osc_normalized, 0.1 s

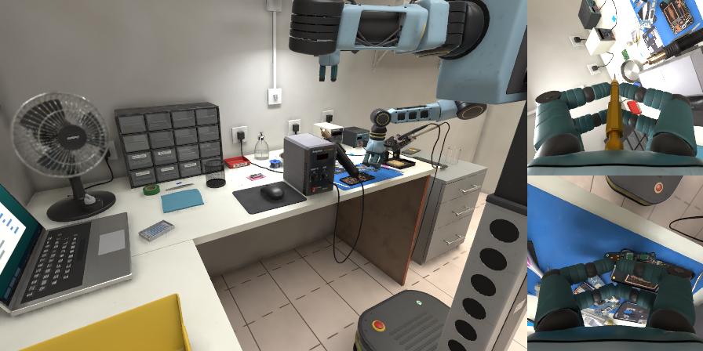R 417 -45 785, -1 2 -100, -39 92 2, 0, tips 19 -8 109, 19 8 109, -19 6 108, -19 -6 108. L 460 200 1170, 55 -42 -72, -57 43 -69, 4, tips 19 10 109, 19 -11 109, -19 -5 108, -19 6 107. Base. Camera -335 847 1214, 83 -41 -39, -45 -89 -2

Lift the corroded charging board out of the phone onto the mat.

[-0.010, -0.023, 0.002, 0.005, 0.007, -0.185, 1.00, 0.000, 0.000, 0.000, 0.000, 0.000, 0.000, 0.000, 0.000, 0.000, 0.000, 0.000, 0.000, 0.000, 0.000, 0.000, 0.000, 0.000, 0.000, 1.00, 0.000, 0.000, 0.000, 0.000, 0.000, 0.000, 0.000, 0.000, 0.000, 0.000, 0.000, 0.000, 0.000, 0.000, 0.000]
